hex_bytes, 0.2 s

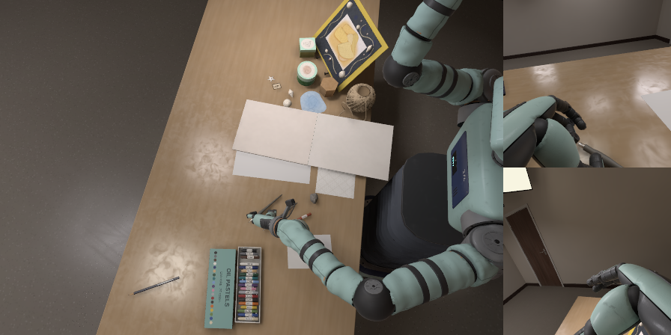R 293 522 777, -88 46 13, 15 1 99, 81, tips 13 -10 103, 18 89 104, 3 90 105. L 6 1140 318, 4 81 58, 99 -10 8, 22, tips 13 -16 91, 14 -63 92, 5 -37 62. Camera 1971, -2 92 39, 100 3 0

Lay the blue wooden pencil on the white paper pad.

8007FB7FD80080080000080080080080080080080080080066C310295C979692FEBAB800800800800800800800800800
